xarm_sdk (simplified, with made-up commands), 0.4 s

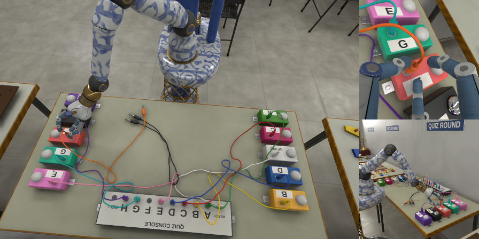R 534 -449 103, 60 -56 -57, -69 -73 -1, 38, tips 0 -23 147, 20 11 146, -31 15 149. Base. Camera 857 23 844, -49 -1 -87, -7 100 3
arm.set_servo_cartesian([534.4, -448.5, 102.6, -178.7, -54.9, -44.6])
arm.set_gripper_position(225)
arm.move_thumb(0.0, -22.7, 146.5)
arm.move_index(19.8, 11.4, 146.4)
arm.move_middle(-31.4, 14.8, 149.1)
base.move(0.0, 0.0, 0.0)

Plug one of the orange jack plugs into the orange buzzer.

arm.set_servo_cartesian([540.7, -447.4, 116.7, -179.5, -48.8, -43.9])
arm.set_gripper_position(136)
arm.move_thumb(0.0, -17.7, 146.5)
arm.move_index(15.8, 9.4, 146.4)
arm.move_middle(-18.7, 10.8, 146.5)
